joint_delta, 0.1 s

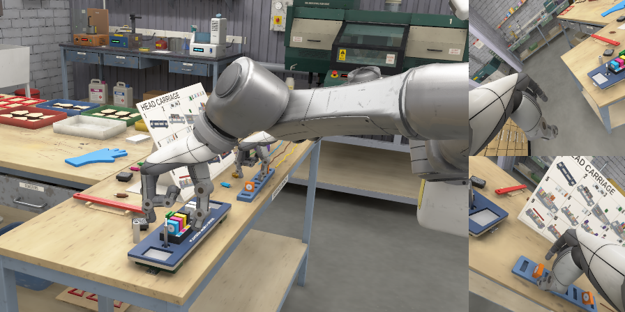R joints 71 58 -83 126 38 -73 89, 609 -132 61, 0 0 -100, 100 10 0, 26, tips 14 21 134, 16 81 136, 7 47 80, -11 44 71. L joints 74 128 -79 141 73 -49 57, 433 511 229, 0 0 -100, -97 -24 0, 37, tips 13 -14 134, 16 -88 136, 7 -47 80, -11 -43 71. Torso joints 687. Base. Camera 54 1060 551, 43 -85 -31, -88 -47 5

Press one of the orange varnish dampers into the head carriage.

R500498500500499499501501t500500500i500500499m500500500r500500499 L500500500500500500500499t500500500i500500500m500500500r500500500 B500500500
